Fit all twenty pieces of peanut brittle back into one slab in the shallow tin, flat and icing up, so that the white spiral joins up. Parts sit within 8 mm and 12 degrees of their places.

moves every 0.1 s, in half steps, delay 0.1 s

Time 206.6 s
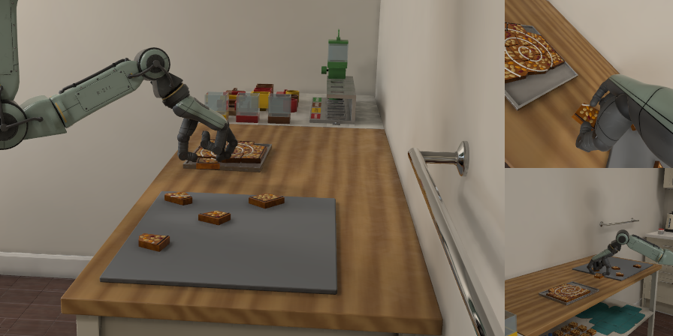C515 R474614691500600499599500513026t522526629i522586631m508554576r487551568e372582645

R480500606502512500500
R479502600502512500500
R479504585500512502500
R484508565500508502500
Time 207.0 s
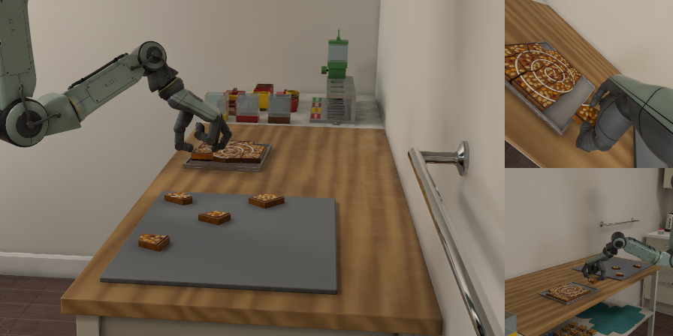C515 R469614713501600500600499503026t522526629i522586631m508554576r487551568e380582651

R491514540502504500500
R494512517
R499504504
hold
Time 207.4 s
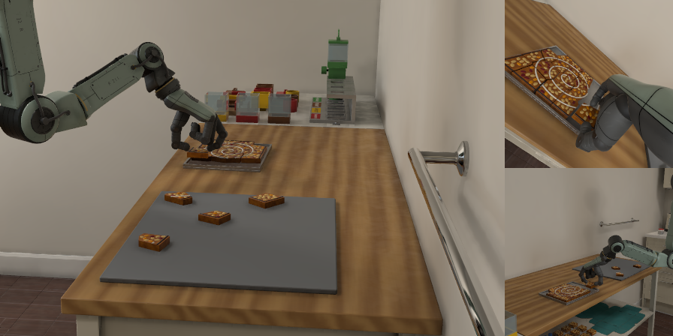C515 R467616723500600500600500498026t522526629i522586631m508554576r487551568e383582656

hold
hold
R500504500
R500510500
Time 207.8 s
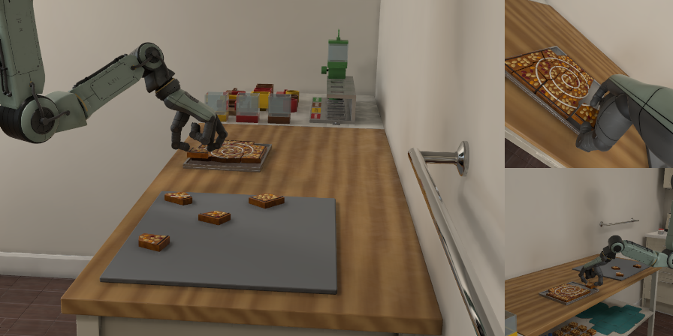C515 R467617723500600500600500499026t522526629i522586631m508554576r487551568e383582656

R500512500
R500510500
R500504502
R499502504
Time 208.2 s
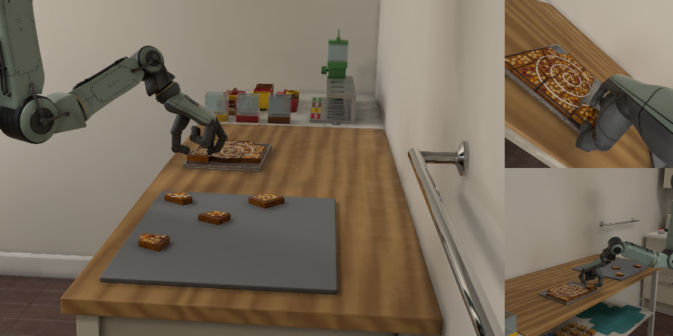C515 R467619723500600500600500499026t522526629i522586631m508554576r487551568e382582656

R499502506
R501504506
R499510504
R498516500
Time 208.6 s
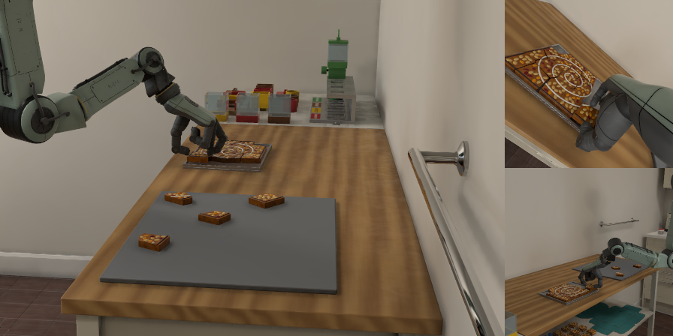C515 R467620725500600500600500499026t522526629i522586631m508554576r487551568e383582656

R498510498
hold
hold
hold
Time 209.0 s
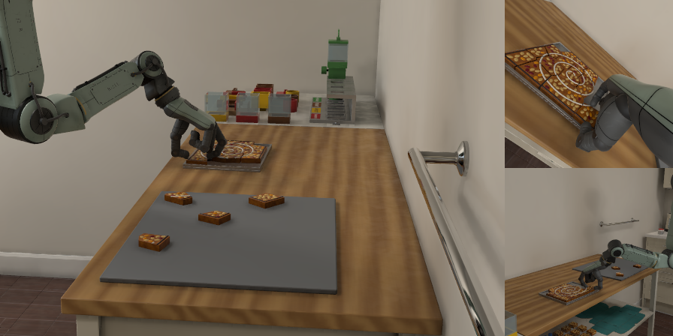C515 R466622725500600500600500499025t522526629i522586631m508554576r487551568e382582656

Rt500503499i501496499
Rt500499500i500499500
Ri500501500
hold
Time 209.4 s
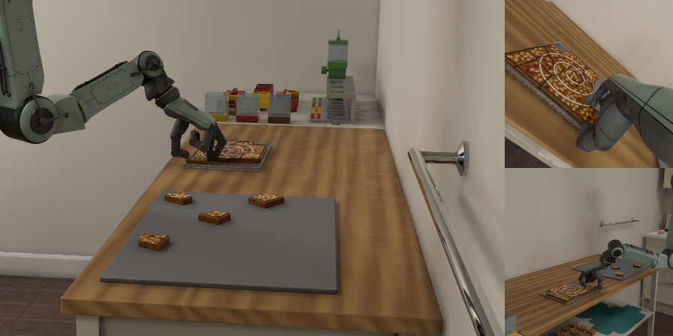C515 R466622725500600500600500499026t522525629i522586631m508554576r487551568e382582655

Rt500499500i500503500m500500501r500500501
Rm500499506r500498505
Rm500498509r500499506
Rm500498509r500499506
